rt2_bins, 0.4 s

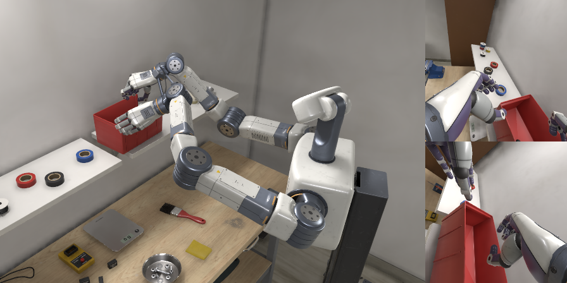R 774 -190 574, 43 -4 -90, 69 66 30, 19, tips 17 23 106, 17 71 108, 6 43 75, -10 40 66, -22 39 60. L 730 -47 579, 73 -34 -59, -39 -92 6, 52, tips 15 -13 124, 21 -80 126, 4 -81 125, -12 -81 122, -28 -83 109. Base. Camera 94 1124 1327, 22 -82 -54, -96 -29 5

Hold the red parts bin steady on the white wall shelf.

0 129 128 120 128 134 128 202 128 128 128 128 128 128 128 128 128 128 128 128 128 128 128 148 121 110 128 128 128 145 128 123 128 128 133 128 128 133 128 128 133 128 128 132 128 128 128 128
